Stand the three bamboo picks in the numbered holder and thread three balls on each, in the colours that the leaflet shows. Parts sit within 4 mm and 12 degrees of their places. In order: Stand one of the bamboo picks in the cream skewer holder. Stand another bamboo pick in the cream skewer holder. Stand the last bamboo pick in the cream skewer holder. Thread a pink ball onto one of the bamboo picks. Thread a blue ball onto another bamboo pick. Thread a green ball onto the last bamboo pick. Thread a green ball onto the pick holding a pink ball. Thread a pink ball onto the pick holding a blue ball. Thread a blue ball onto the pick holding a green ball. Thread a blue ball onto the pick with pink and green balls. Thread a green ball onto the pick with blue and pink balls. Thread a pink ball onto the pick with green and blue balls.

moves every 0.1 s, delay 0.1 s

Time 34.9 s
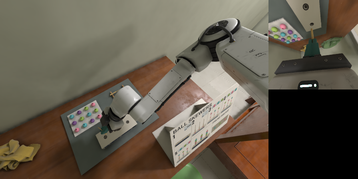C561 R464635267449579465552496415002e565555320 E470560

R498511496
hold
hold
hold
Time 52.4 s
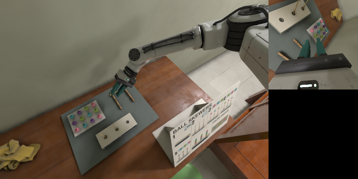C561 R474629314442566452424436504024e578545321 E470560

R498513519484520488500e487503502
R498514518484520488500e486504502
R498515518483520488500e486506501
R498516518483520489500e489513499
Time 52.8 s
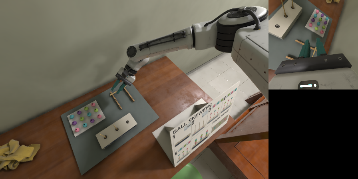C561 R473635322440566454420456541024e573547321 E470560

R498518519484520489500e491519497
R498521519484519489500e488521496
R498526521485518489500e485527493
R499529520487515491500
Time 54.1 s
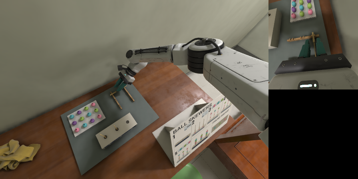C561 R472655337437564456443500582024e559565317 E470560

R500515500
R500514500500500500476
R500511500
R500507500
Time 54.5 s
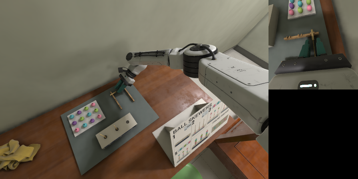C561 R472660337437564456443500582024e556570315 E470560

hold
hold
hold
hold
hold
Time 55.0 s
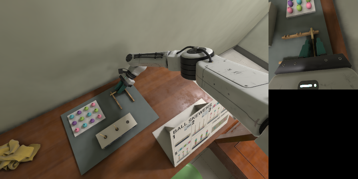C561 R472662337437564456443500582024e555571314 E470560

hold
hold
hold
hold
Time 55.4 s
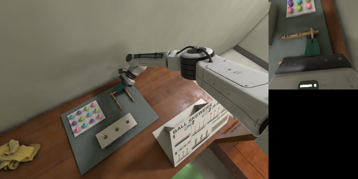C561 R472662337437564456443500582002e555571314 E470560

R501488499503497501500
R501476498506494504500
R502469496511488507500e522477510
R503470492515483509500
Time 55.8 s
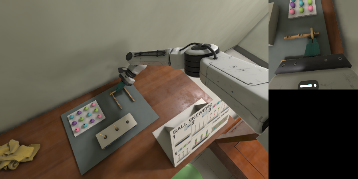C561 R472657337437565457440495580002e559568315 E470560

R504472490517480511500
R505476489517480511500
R505479489517480511500
R505481488518479511500e516489502
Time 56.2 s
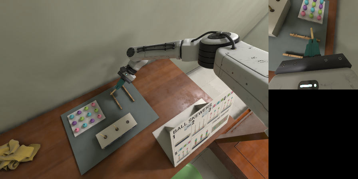C561 R474646333440566456424468556002e568560318 E470560

R505482487517479512500e516490501
R505482486517479512500
R506483485517479511500
R506484485517479511500
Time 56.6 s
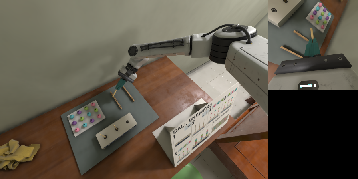C561 R476638328442568455419445521002e575556318 E470560

R506485485516479511500
R507486484516479512500
R507486483516479512500e514495497
R507487483515479511500
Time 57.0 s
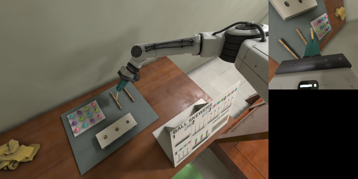C561 R479631321445570454430432481002e582554317 E470560

R506488482515479511500
R506489482516478512500
R507490481516478512500
R507492481515478511500e510498497
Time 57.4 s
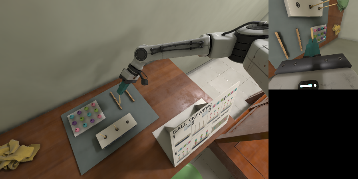C561 R481627314447571454454430446002e588553316 E470560

R507493481514478511500e510497497
R507493481514478512500e510499496
R507495480515478512500
R507497479515478512500
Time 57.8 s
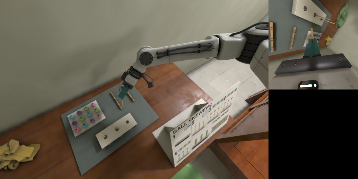C561 R484623306450573453487440421002e593552314 E470560

R507499479514478512500
R507501480514478512500
R507504480514478512500e507503496
R506507480514478512500e504503497
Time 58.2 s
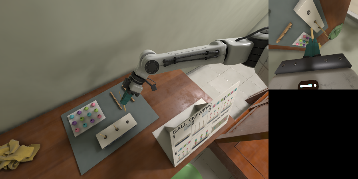C561 R487623298452574453524459412002e597554312 E470560

R506512481514477511500
R506517481513477511500
R505523482512479511500
R505528485511482510500
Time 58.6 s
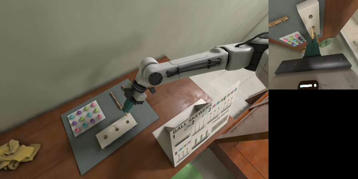C561 R490628289455576452558484420002e598557310 E470560

R504528488508488507500
R503523492504494503500
R501513496502497501500
R500504499
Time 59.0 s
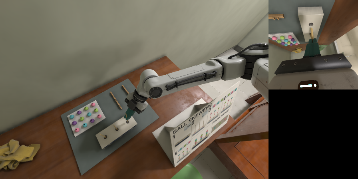C561 R492639284456576453573499432002e598563307 E470560

Re499497502
hold
R500500500
R500502500
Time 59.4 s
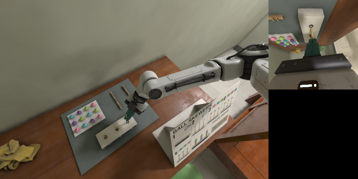C561 R491640284457577453574500432002e597563308 E470560

R500505500
R500507500
R500508500
R500509500
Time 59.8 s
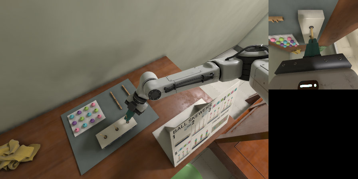C561 R492642284457577453574500432002e597564308 E470560

R500511500
R500512500500501500500
R500512500
R500509500
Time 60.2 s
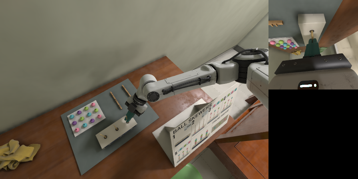C561 R491647284457577453573500432002e596567307 E470560

R500506500
R500503500
hold
hold
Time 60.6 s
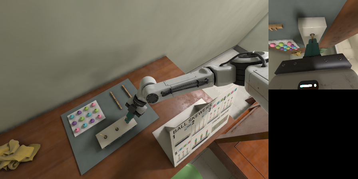C561 R491650284456577453573500432002e595569306 E470560

R500500500500500500522
hold
hold
hold
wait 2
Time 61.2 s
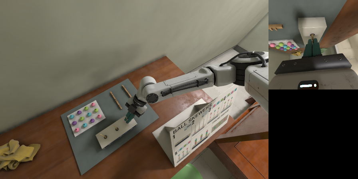C561 R491650284456577453573500432011e595569306 E470560

hold
hold
hold
hold
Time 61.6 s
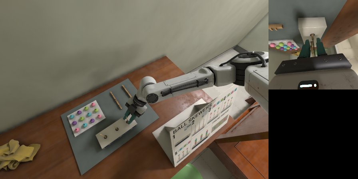C561 R491650284456577453573500432024e595569306 E470560

hold
R500485500500500500511
R500468500
R500454501e508473509
R500448502
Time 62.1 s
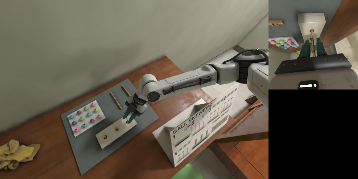C561 R491643284456577453573500432024e597565307 E470560

R499445507501499502500
R498446512503499505500
R497451519510499510500
R496458525517499515500e524483491
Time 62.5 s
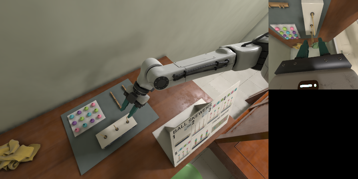C561 R491621287454576455573504432035e601553310 E470560

R496467529521499517500
R496476532523499515500
R495483535525500512500
R495489536527500509500
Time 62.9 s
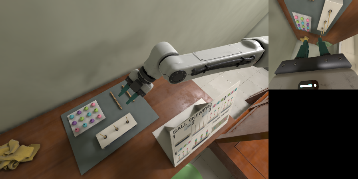C561 R489606299438575476570538440035e610549305 E470560

R495495536528500506500
R496499536528501503500
R496503537528501500500
R497506536528501497500
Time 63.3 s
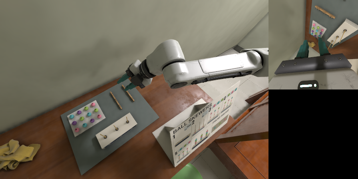C561 R487603314431573505566565461035e613556301 E470560

R497509534528501493500
R497511533527502490500
R496514532526502487500
R497515530524502485500
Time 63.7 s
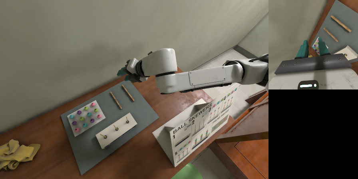C561 R486606329438570535571569487035e607564301 E470560

R497517529522502483500
R497518528520502480500
R498520526518503478500
R498521525516503477500
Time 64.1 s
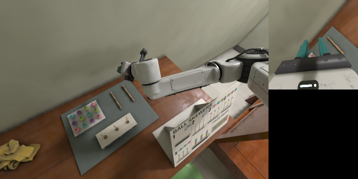C561 R485613341456568558586550506035e595566308 E470560

R498525525514503475500
R497528526511503475500
R497531525507503479500
R498533522504502484500
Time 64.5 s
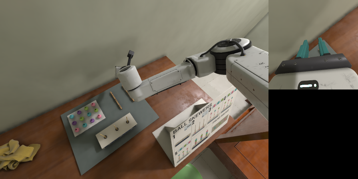C561 R484624352482565574598516509035e576564315 E470560

R499530516502501491500
R499523510500500496500
R500512504500500499500
hold
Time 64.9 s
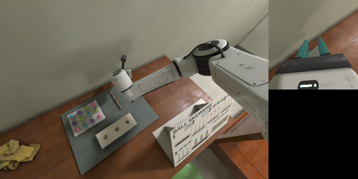C561 R483636360494564576600500508035e565567316 E470560

hold
hold
R500500500
B499502500
B497508500
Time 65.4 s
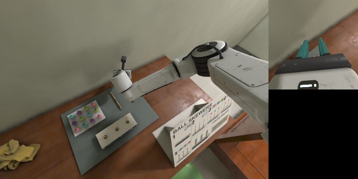C561 R483637360494564576600500508035e565567315 E470560

B494514500
B492519500
B490524500
B488529500
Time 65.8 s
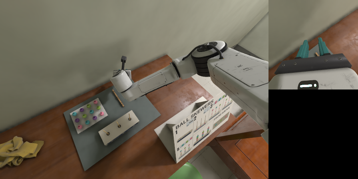C560 R483635362494564576600500508035e564565317 E470560

B486533500
B484537500
B483541500
B481545500
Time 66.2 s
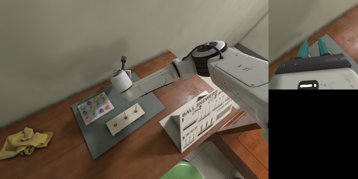C560 R484638359495564576600500507035e565569314 E470560

B480547500
B480548500
B479549501
B479550501
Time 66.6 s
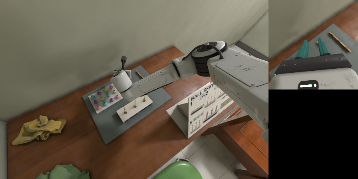C559 R481635362495564577600500506035e562565316 E470560

B479550500
B480548500
B481546500
B481544500
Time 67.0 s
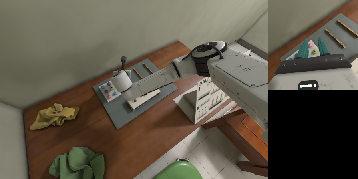C560 R481635358493564576600500509035e563566315 E470560

B482542500
B484538500
B486534500
B488530501
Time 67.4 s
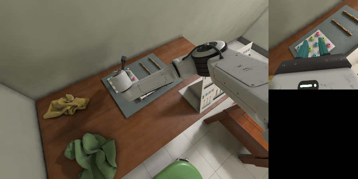C560 R478636359494564576600500508035e560566315 E470560

B489524501
B491519500
B494514500
B497508500
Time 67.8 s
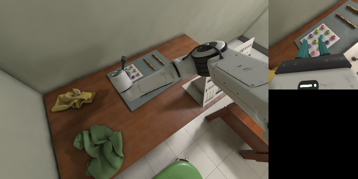C560 R482636362494564576600500508035e563566317 E470560

hold
hold
hold
R499511498500504500500
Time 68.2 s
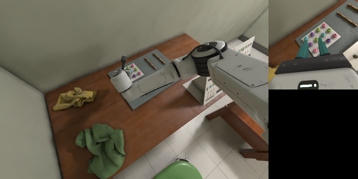C560 R481635366494564576600500508035e563566322 E470560

R499522496499508500500
R498530496499510500500
R500531498499511500500
R500527499499508500500
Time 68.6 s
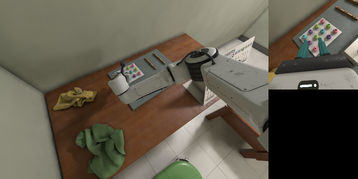C560 R480643365501565576600500498035e558571319 E470560

R500518499499505500500
R501508499500502500500
R500502499
hold
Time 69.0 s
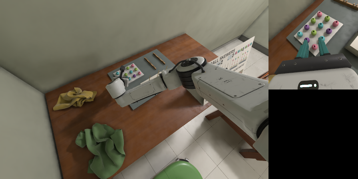C560 R480652365508566575599500490035e552577316 E470560

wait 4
R499500499
hold
hold
hold
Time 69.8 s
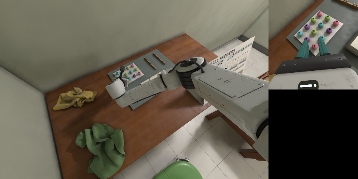C560 R480652365508566575599500490035e552577316 E470560

R501505500
R501511500
R500514500
R500514500500500500497
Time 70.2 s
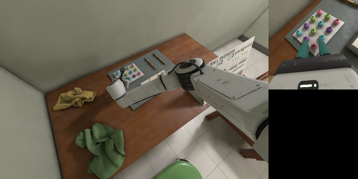C560 R480655365508566575599500490035e552578315 E470560

R500511500
R500507500
hold
hold
